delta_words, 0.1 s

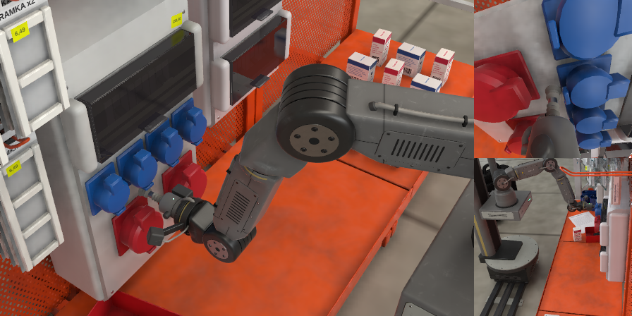R -174 801 799, -83 0 56, 0 -100 0, 40. Base. Camera 1164, 0 67 74, 100 0 0

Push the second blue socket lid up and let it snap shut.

R left 2 up 7 away 2 tipaway 0 B500500500
